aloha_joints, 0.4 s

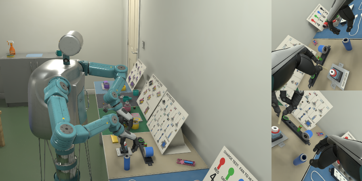R joints 42 67 -60 127 36 -60 49, 421 -251 133, 0 0 -100, 97 26 0, 28, tips 16 25 124, 24 68 125, 6 68 125. L joints 90 6 -107 110 41 -78 99, 401 -66 157, 0 0 -100, -96 28 0, 0, tips 15 -37 124, 17 -56 125, 6 -44 68. Torso joints 363. Base. Camera 440 -1494 920, 1 94 -34, 100 0 2
[1.568, 0.105, -1.866, 1.916, 0.715, -1.361, 1.721, 0.00, 0.015, -0.037, 0.124, 0.017, -0.056, 0.125, 0.006, -0.044, 0.068, 0.741, 1.168, -1.041, 2.224, 0.635, -1.041, 0.859, 0.29, 0.016, 0.025, 0.124, 0.024, 0.068, 0.125, 0.006, 0.068, 0.125, 0.363, 0.000, 0.000, 0.000]

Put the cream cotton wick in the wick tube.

[1.550, 0.098, -1.895, 1.934, 0.677, -1.338, 1.719, 0.00, 0.017, -0.040, 0.123, 0.017, -0.053, 0.124, 0.006, -0.044, 0.068, 0.741, 1.168, -1.041, 2.225, 0.635, -1.041, 0.859, 0.30, 0.016, 0.025, 0.124, 0.024, 0.069, 0.125, 0.006, 0.068, 0.125, 0.362, 0.000, 0.000, 0.000]
